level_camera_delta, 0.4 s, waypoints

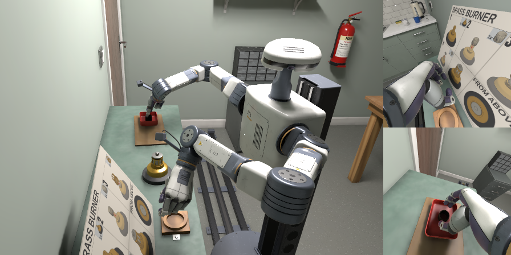R -191 709 1416, -35 94 1, 5 0 100, 46, tips 15 16 124, 24 77 125, 6 77 125, -10 42 58, -22 41 53. L -61 634 651, -44 90 -2, -4 0 100, 14, tips 18 -26 107, 17 -68 108, 6 -44 74, -10 -40 66, -21 -39 59. Base. Camera 772, 2 49 87, 100 -5 0

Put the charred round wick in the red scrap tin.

R511420491500482500502t500499500i500501500m500502500r500499506l500500504 L500500500500500500499t500501500i500500500m500500499r500500500l500500500 B500500500
